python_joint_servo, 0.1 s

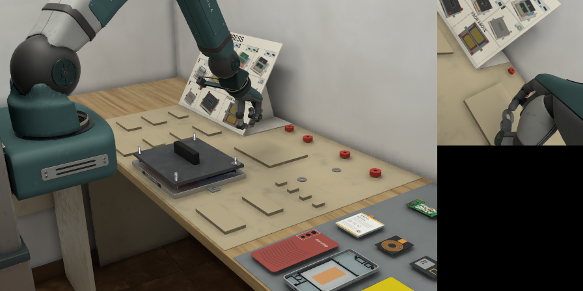R joints -18 46 105 -9 0, 620 198 84, 2 0 -100, 95 31 2, 10, tips 18 29 107, 18 63 108, 6 44 64. Torso joints 689. Base. Camera -160 -924 568, 48 80 -36, 85 -53 -3
arm.servo_j([-0.315, 0.797, 1.831, -0.153, -0.004])
arm.gripper.move(0.010)
arm.move_thumb(0.018, 0.029, 0.107)
arm.move_index(0.018, 0.063, 0.108)
arm.move_middle(0.006, 0.044, 0.064)
torso.move(0.689)
base.move(0.000, 0.000, 0.000)

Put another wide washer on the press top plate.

arm.servo_j([-0.406, 0.769, 1.897, -0.191, -0.001])
arm.gripper.move(0.000)
arm.move_thumb(0.018, 0.031, 0.105)
arm.move_index(0.018, 0.059, 0.106)
